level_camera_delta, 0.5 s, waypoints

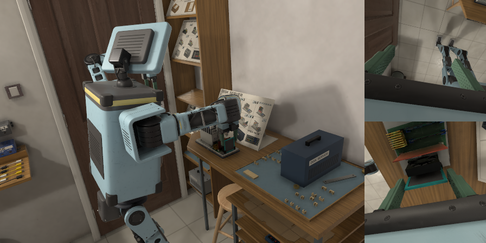R 180 704 1334, 0 100 1, 86 0 51, 80. L -243 442 1616, 0 100 0, 51 0 -86, 110. Base. Camera 791, -4 39 92, 99 12 0

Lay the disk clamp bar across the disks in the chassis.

R501456500 L500500500 B500500500
